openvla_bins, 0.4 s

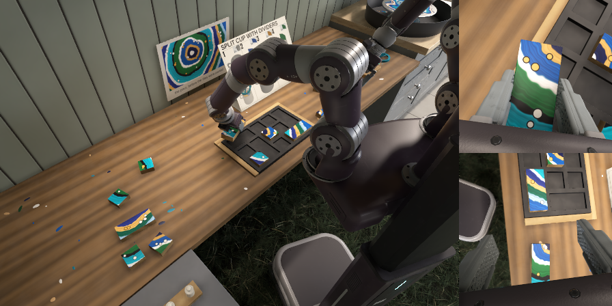R 425 -268 1059, -52 67 52, -68 -70 23, 94. L 18 -108 1117, 25 18 95, 89 34 -30, 50. Base. Camera 844, -1 -67 -74

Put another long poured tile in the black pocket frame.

128 128 128 128 128 128 255 147 131 137 128 165 167 109 128 128 128
